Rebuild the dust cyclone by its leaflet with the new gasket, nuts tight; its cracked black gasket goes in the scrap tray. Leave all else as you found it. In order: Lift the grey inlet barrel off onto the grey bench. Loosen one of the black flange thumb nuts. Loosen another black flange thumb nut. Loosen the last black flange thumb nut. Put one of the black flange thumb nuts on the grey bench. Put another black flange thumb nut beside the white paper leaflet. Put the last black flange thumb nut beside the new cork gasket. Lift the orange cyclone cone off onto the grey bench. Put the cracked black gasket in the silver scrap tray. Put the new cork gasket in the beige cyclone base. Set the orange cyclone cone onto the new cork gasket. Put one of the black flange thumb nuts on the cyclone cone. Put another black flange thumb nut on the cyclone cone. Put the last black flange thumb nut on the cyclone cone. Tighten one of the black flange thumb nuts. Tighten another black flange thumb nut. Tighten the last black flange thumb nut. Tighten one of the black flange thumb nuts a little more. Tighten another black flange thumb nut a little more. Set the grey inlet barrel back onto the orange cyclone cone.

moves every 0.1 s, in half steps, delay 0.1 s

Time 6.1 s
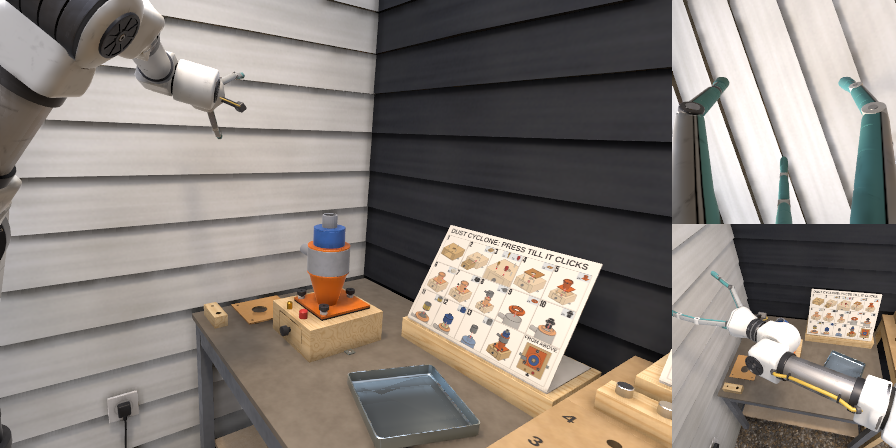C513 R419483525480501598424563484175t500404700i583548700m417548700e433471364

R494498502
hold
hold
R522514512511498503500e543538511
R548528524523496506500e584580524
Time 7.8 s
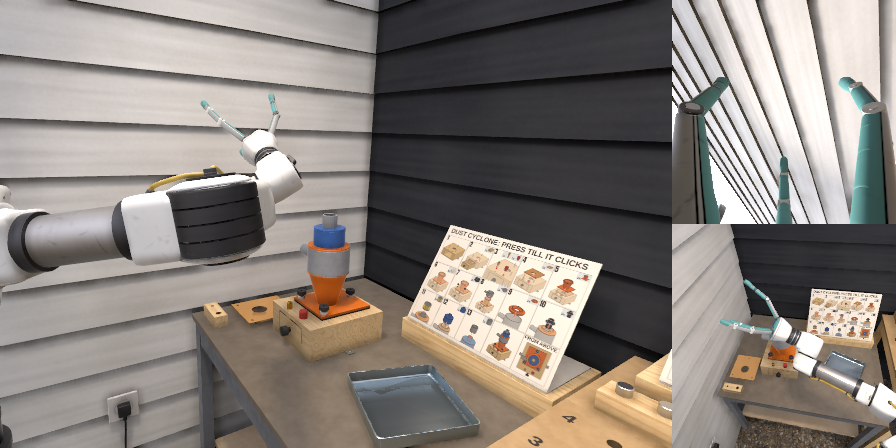C513 R440496515451458577422560483175t500404700i583548700m417548700e466527368

R532550445479476471500
R538548452472482467500
R544546458464488462500
R547542461457492460500
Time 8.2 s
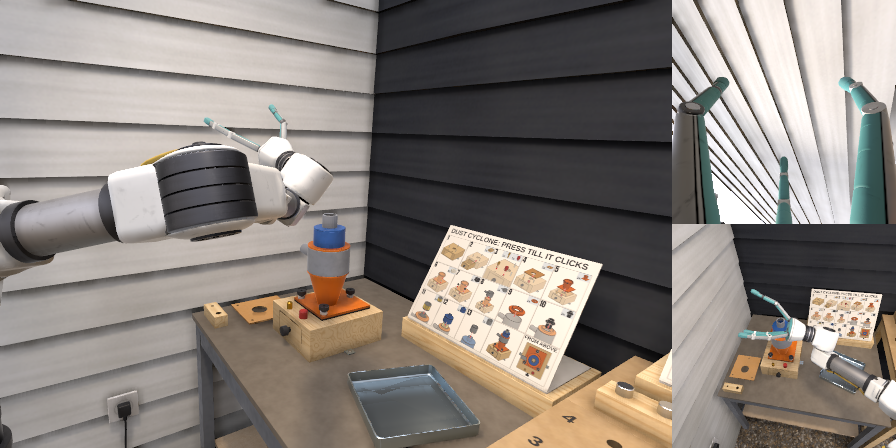C513 R445505506437475573434568467175t500404700i583548700m417548700e464519365

R548536465452498458500
R547530468450502456500e475436499
R547526470447506455500e476442503
R544526471444508451500e476446509
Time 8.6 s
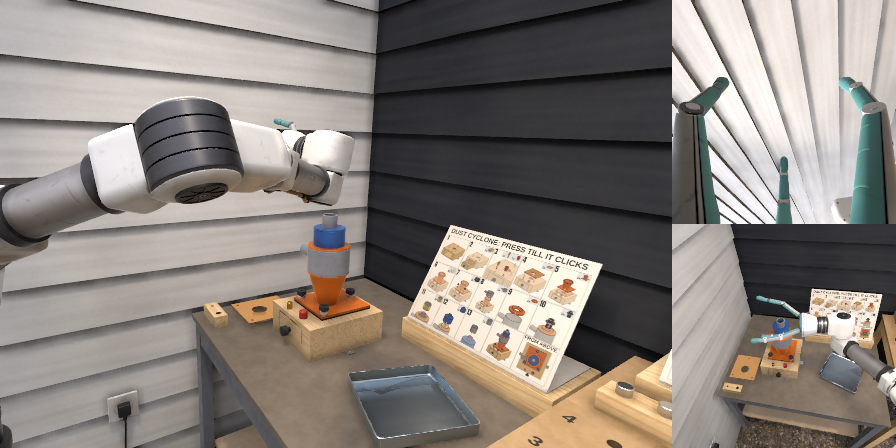C513 R452514500434507575450570449175t500404700i583548700m417548700e460508364

R539528470442510450500e476446517
R531528470438510449500e474448526
R526532468435510448500e470444534
R522536462433510447500e468442542
